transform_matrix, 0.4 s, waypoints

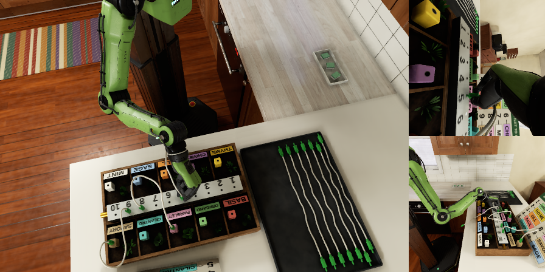R 521 -444 1050, 9 -66 -74, 99 13 0, 1, tips 16 36 124, 16 60 125, 7 45 63, -10 43 55. Base. Camera 725 -534 1934, -30 31 -90, 75 66 -2
matrix: -0.092 0.992 0.085 0.521 0.737 0.126 -0.664 -0.444 -0.670 0.001 -0.743 1.050; gripper: 0.001; thumb: 0.016 0.036 0.124; index: 0.016 0.060 0.125; middle: 0.007 0.045 0.063; ring: -0.010 0.043 0.055
base: 0.000 0.000 0.000

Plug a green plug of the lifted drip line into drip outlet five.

matrix: -0.096 0.992 0.085 0.521 0.740 0.128 -0.660 -0.445 -0.666 0.000 -0.746 1.049; gripper: 0.000; thumb: 0.018 0.043 0.122; index: 0.017 0.051 0.123; middle: 0.007 0.044 0.063
